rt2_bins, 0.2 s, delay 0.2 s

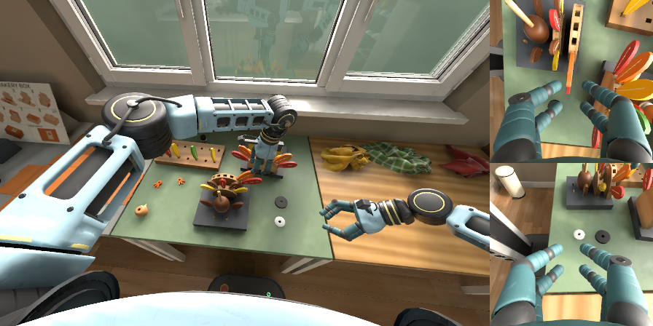R 323 -232 134, 2 73 -68, 100 -1 2, 23, tips 19 -20 131, 19 20 131, -19 20 131, -19 -20 131. L 486 -8 173, -2 20 -98, 99 11 0, 28, tips 19 22 131, 19 -22 131, -19 -22 131, -19 21 131. Base. Camera 128 3 633, 62 6 -78, 9 -100 0

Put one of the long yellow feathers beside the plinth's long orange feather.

0 128 128 128 128 128 128 202 128 128 128 128 128 128 128 128 128 128 128 128 149 160 125 107 117 184 190 128 128 128 128 128 128 128 128 128 128 128 128 128 128 128
